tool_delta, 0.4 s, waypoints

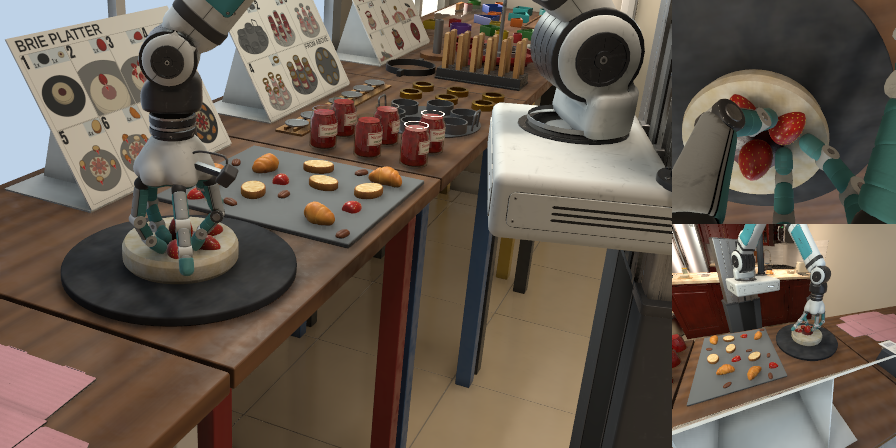R -194 487 1040, 0 100 0, -100 0 4, 30, tips 0 -23 147, 112 -36 129, 14 19 146, -14 19 147, -111 -36 131. Camera 1413, 2 40 92, 100 -4 0

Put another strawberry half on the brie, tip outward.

R476479437500500500503t500498500i500500501m501501500r499502500l498499498
